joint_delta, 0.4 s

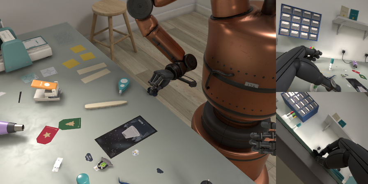R joints 50 90 0 120 -49 -116 -42, 380 -233 -2, 82 -12 -56, 56 -8 83, 0, tips 14 41 102, 14 50 104, 5 37 54, -8 36 48. L joints 38 57 15 95 86 57 -102, 555 156 191, 10 -94 -33, -93 3 -36, 81, tips 13 10 103, 18 -89 104, 3 -89 105, -11 -90 102. Torso joints 201. Camera 1056 185 643, -63 -45 -63, -58 81 0

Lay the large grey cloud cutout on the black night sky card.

R535495522512469525470500t501506497i501492497m500500499r499500499
